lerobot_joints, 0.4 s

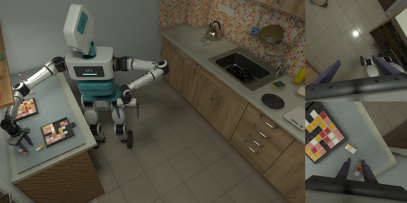R joints 77 45 -73 62 79 -92 -61, 569 -385 66, -1 1 -100, 97 -24 -1, 42. L joints 119 66 -123 131 95 -78 61, 340 269 106, 0 0 -100, 0 -100 0, 128. Torso joints 392. Base. Camera 1311 421 1256, -70 2 -72, 2 100 1
{"right_j1.pos": 76.5, "right_j2.pos": 45.3, "right_j3.pos": -73.0, "right_j4.pos": 62.1, "right_j5.pos": 78.9, "right_j6.pos": -92.3, "right_j7.pos": -60.8, "right_grip.pos": 33, "left_j1.pos": 119.2, "left_j2.pos": 65.6, "left_j3.pos": -123.3, "left_j4.pos": 130.6, "left_j5.pos": 94.8, "left_j6.pos": -77.7, "left_j7.pos": 61.0, "left_grip.pos": 100, "t1.pos": 392.3, "forward.pos": 0.0, "left.pos": 0.0, "turn_left.pos": 0.0}

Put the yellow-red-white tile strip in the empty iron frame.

{"right_j1.pos": 76.6, "right_j2.pos": 41.3, "right_j3.pos": -72.5, "right_j4.pos": 50.6, "right_j5.pos": 76.9, "right_j6.pos": -90.2, "right_j7.pos": -56.3, "right_grip.pos": 30, "left_j1.pos": 119.2, "left_j2.pos": 65.6, "left_j3.pos": -123.3, "left_j4.pos": 130.6, "left_j5.pos": 94.8, "left_j6.pos": -77.7, "left_j7.pos": 61.0, "left_grip.pos": 100, "t1.pos": 392.3, "forward.pos": 0.0, "left.pos": 0.0, "turn_left.pos": 0.0}
